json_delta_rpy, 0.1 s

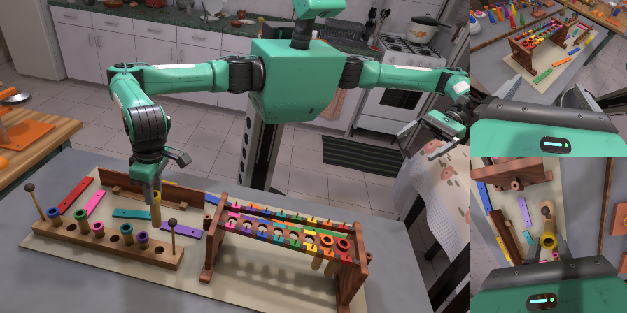R 524 -596 277, 1 1 -100, 87 -49 0, 33. L 544 186 358, 6 -81 -59, -100 -7 0, 110. Base. Camera 1070 -603 811, -75 29 -60, 29 95 10

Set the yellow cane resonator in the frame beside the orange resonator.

{"right": {"position": {"x": 3.3, "y": 8.4, "z": 20.1}, "rotation": {"roll": -0.3, "pitch": 0.1, "yaw": 0.0}, "grip": 0.24}}
